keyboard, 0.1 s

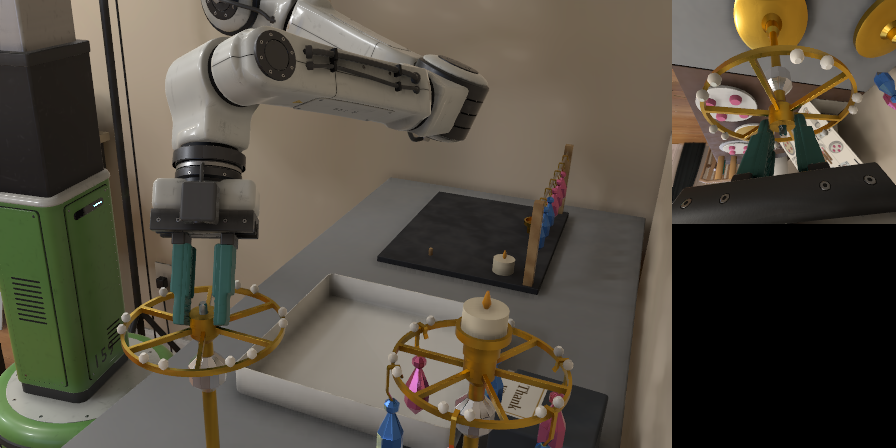R -120 323 548, 0 84 -55, 100 0 0, 26. Base. Camera 1367, 1 39 92, 100 -1 0

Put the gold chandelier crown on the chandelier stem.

> z15
